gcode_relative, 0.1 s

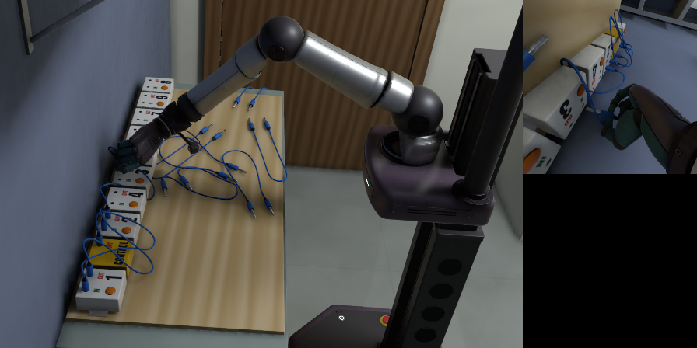R 767 -25 115, 90 1 -44, -1 100 0, 2, tips 18 34 106, 20 57 108, 7 45 63, -10 43 56, -22 42 51. Base. Camera 439 1262 1111, -2 -79 -61, -100 -3 7

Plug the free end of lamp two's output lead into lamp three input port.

G91 G1 X0.3 Y0.2 Z-2.1 A1.9 B-0.8 C0.0 S0.0
